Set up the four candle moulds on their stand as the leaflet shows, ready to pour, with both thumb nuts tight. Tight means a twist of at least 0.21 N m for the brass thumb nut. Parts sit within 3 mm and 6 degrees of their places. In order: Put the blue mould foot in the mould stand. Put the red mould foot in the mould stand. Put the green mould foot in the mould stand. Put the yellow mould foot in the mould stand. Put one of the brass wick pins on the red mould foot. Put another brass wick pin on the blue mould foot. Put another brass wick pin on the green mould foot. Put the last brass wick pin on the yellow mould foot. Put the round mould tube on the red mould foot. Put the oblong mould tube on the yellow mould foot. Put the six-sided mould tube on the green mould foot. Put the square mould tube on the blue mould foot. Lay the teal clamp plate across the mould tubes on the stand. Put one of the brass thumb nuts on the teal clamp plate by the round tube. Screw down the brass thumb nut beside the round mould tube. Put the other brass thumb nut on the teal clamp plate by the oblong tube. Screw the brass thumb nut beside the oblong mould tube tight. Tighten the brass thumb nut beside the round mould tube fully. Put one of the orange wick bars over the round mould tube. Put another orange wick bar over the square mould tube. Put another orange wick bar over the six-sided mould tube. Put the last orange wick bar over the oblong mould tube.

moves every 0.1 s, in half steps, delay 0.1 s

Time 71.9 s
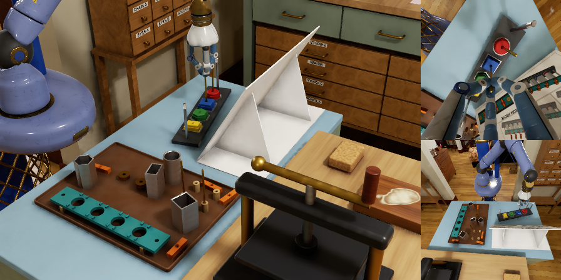C533 R493681609502600500595498469000t500493646i507504647m491505646e416590619

R500512500
R500510500
R500508500
hold
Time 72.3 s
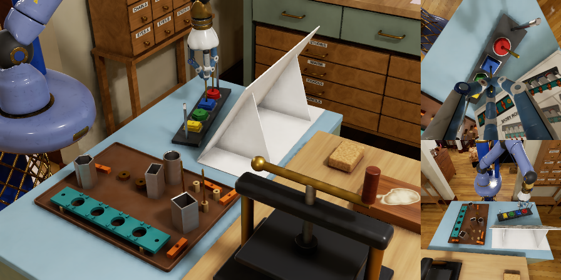C533 R493683609502600500595498469000t500493647i507504647m492505647e417591619

hold
Rt500503498i494498497m506497497
Rt500501499i498499499m502499499
Rt500499500i501500500m499500500
Rt500499500i501501500m499501500
Rt500498500i502501500m498501500
Rt500497500i502501500m498501500
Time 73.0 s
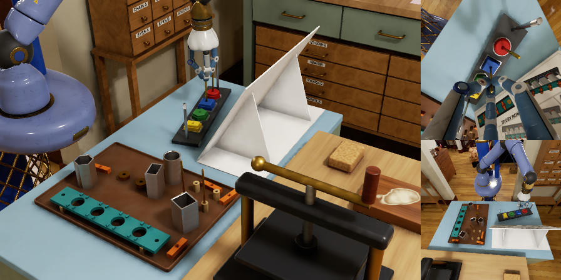C533 R493683609502600500595498469004t500491647i509505647m490506647e417591619

Rt500494500i505503500m496503500
Ri504502500m497502500
Rm499501500
hold
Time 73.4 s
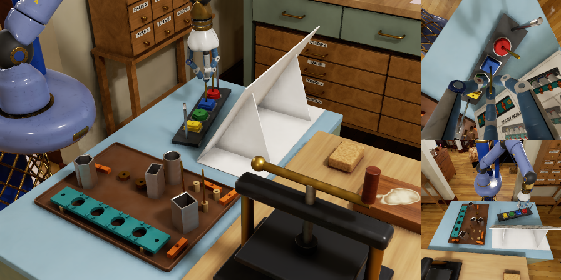C533 R493684609502600500595498469013t500486647i513507647m487508647e417591619

R500496500m500500499
R498480498
R499458494
R497436472e486480484
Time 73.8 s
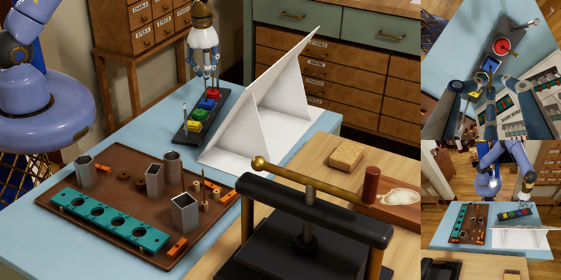C533 R493679608502600500595498469014t500485647i513507647m487508646e416589618

R494428445t500497500i502501499m498501500e485476474
R488448416t500495500i504503499m496502500e492476463
R487474396e500482458
R487490388500500502500e508490457
